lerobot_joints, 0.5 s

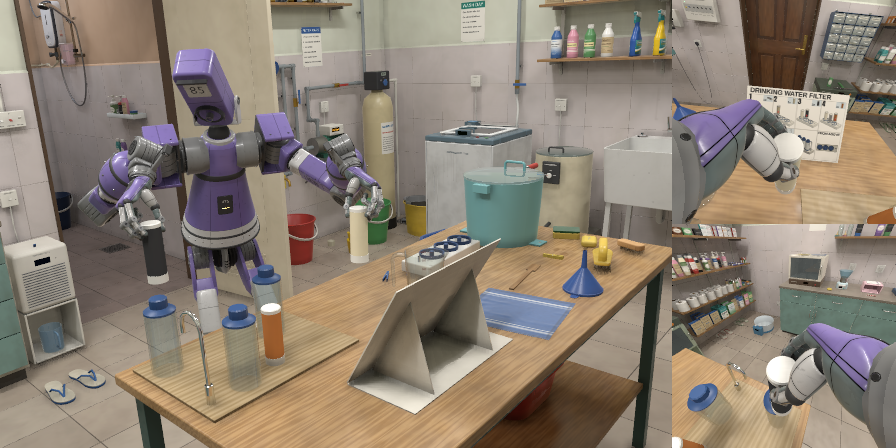R joints 90 42 -38 95 33 -96 91, 648 -278 354, 44 30 -85, 56 -83 -1, 40, tips 14 18 125, 23 73 125, 7 74 125, -10 43 56. L joints 77 35 -24 96 29 -87 79, 660 245 320, 43 -43 -79, -70 -71 0, 41, tips 15 -16 125, 24 -72 125, 6 -72 125, -10 -43 56. Torso joints 458. Base. Camera 2083 -329 742, -90 32 -28, 35 94 -5
{"right_j1.pos": 90.2, "right_j2.pos": 41.7, "right_j3.pos": -38.5, "right_j4.pos": 94.8, "right_j5.pos": 33.0, "right_j6.pos": -95.8, "right_j7.pos": 91.5, "right_grip.pos": 42, "right_thumb_x.pos": 14.1, "right_thumb_y.pos": 18.0, "right_thumb_z.pos": 124.6, "right_index_x.pos": 23.5, "right_index_y.pos": 72.6, "right_index_z.pos": 125.4, "right_middle_x.pos": 6.6, "right_middle_y.pos": 74.4, "right_middle_z.pos": 125.2, "right_ring_x.pos": -10.0, "right_ring_y.pos": 43.0, "right_ring_z.pos": 56.1, "left_j1.pos": 76.7, "left_j2.pos": 34.8, "left_j3.pos": -23.6, "left_j4.pos": 96.1, "left_j5.pos": 28.6, "left_j6.pos": -86.9, "left_j7.pos": 79.2, "left_grip.pos": 42, "left_thumb_x.pos": 15.4, "left_thumb_y.pos": -16.4, "left_thumb_z.pos": 124.8, "left_index_x.pos": 23.7, "left_index_y.pos": -71.6, "left_index_z.pos": 125.4, "left_middle_x.pos": 6.0, "left_middle_y.pos": -72.4, "left_middle_z.pos": 125.4, "left_ring_x.pos": -9.9, "left_ring_y.pos": -43.2, "left_ring_z.pos": 56.1, "t1.pos": 457.7, "forward.pos": 0.0, "left.pos": 0.0, "turn_left.pos": 0.0}

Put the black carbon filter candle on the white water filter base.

{"right_j1.pos": 90.2, "right_j2.pos": 41.7, "right_j3.pos": -38.4, "right_j4.pos": 95.2, "right_j5.pos": 33.0, "right_j6.pos": -96.0, "right_j7.pos": 91.6, "right_grip.pos": 27, "right_thumb_x.pos": 15.2, "right_thumb_y.pos": 33.1, "right_thumb_z.pos": 122.3, "right_index_x.pos": 22.8, "right_index_y.pos": 66.5, "right_index_z.pos": 124.3, "right_middle_x.pos": 6.6, "right_middle_y.pos": 66.3, "right_middle_z.pos": 123.2, "right_ring_x.pos": -10.0, "right_ring_y.pos": 43.1, "right_ring_z.pos": 56.1, "left_j1.pos": 76.6, "left_j2.pos": 35.1, "left_j3.pos": -23.4, "left_j4.pos": 96.5, "left_j5.pos": 28.8, "left_j6.pos": -87.2, "left_j7.pos": 79.3, "left_grip.pos": 27, "left_thumb_x.pos": 17.0, "left_thumb_y.pos": -32.3, "left_thumb_z.pos": 122.6, "left_index_x.pos": 22.7, "left_index_y.pos": -64.0, "left_index_z.pos": 123.9, "left_middle_x.pos": 6.0, "left_middle_y.pos": -65.1, "left_middle_z.pos": 123.3, "left_ring_x.pos": -9.9, "left_ring_y.pos": -42.8, "left_ring_z.pos": 56.1, "t1.pos": 457.8, "forward.pos": -10.6, "left.pos": 54.7, "turn_left.pos": 11.3}
